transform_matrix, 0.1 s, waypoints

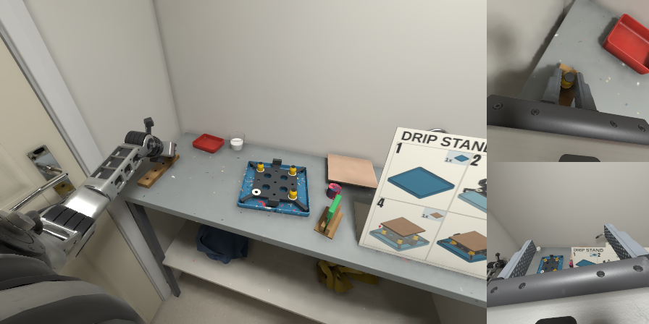R 397 -179 585, 86 48 -19, 49 -87 0, 110. L 506 640 34, 63 35 -69, 49 -87 0, 21. Base. Head 33 38. Camera 112 47 500, 66 43 -61, 55 -84 0
right matrix: 0.166 0.491 0.855 0.397 0.098 -0.871 0.481 -0.179 0.981 0.004 -0.193 0.585; gripper: 0.110
left matrix: 0.600 0.492 0.631 0.506 0.342 -0.871 0.354 0.640 0.724 0.004 -0.690 0.034; gripper: 0.021
base: 0.000 0.000 0.000
head: 0.577 0.661

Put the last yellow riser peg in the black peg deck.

right matrix: 0.166 0.491 0.855 0.397 0.098 -0.871 0.481 -0.178 0.981 0.004 -0.193 0.586
left matrix: 0.606 0.479 0.634 0.506 0.334 -0.878 0.344 0.640 0.721 0.004 -0.693 0.053; gripper: 0.001
head: 0.575 0.659
